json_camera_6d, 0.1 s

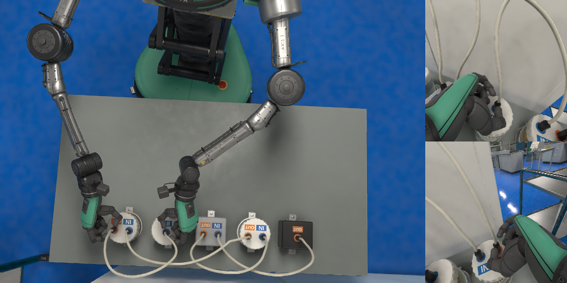R -283 256 1309, 55 56 62, -62 77 -14, 12, tips 17 28 106, 17 68 107, 6 43 73, -10 40 65, -22 40 57. L -133 262 1310, -62 50 61, -55 -83 13, 13, tips 18 -27 106, 18 -67 108, 7 -43 73, -10 -41 63, -21 -39 58. Base. Camera 1474, 2 -15 -99
{"right": {"position": [-0.283, 0.256, 1.309], "rotation": [0.554, 0.304, -0.775, -0.623, 0.769, -0.144], "gripper": 0.012, "thumb": [0.017, 0.028, 0.106], "index": [0.017, 0.068, 0.107], "middle": [0.006, 0.043, 0.073], "ring": [-0.010, 0.040, 0.065], "little": [-0.022, 0.040, 0.057]}, "left": {"position": [-0.133, 0.262, 1.310], "rotation": [-0.563, 0.255, -0.786, -0.551, -0.825, 0.127], "gripper": 0.013, "thumb": [0.018, -0.027, 0.106], "index": [0.018, -0.067, 0.108], "middle": [0.007, -0.043, 0.073], "ring": [-0.010, -0.041, 0.063], "little": [-0.021, -0.039, 0.058]}, "base": [0.000, 0.000, 0.000]}

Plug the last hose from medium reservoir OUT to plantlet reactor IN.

{"right": {"position": [-0.305, 0.236, 1.303], "rotation": [0.553, 0.304, -0.775, -0.623, 0.769, -0.143], "gripper": 0.015, "thumb": [0.018, 0.026, 0.106], "index": [0.017, 0.068, 0.108], "middle": [0.006, 0.043, 0.074], "ring": [-0.010, 0.041, 0.065], "little": [-0.021, 0.040, 0.058]}, "left": {"position": [-0.110, 0.244, 1.304], "rotation": [-0.563, 0.256, -0.786, -0.550, -0.825, 0.125], "gripper": 0.015, "thumb": [0.017, -0.026, 0.106], "index": [0.017, -0.068, 0.108], "middle": [0.007, -0.044, 0.074], "ring": [-0.010, -0.041, 0.064], "little": [-0.021, -0.039, 0.060]}, "base": [0.000, 0.000, 0.000]}
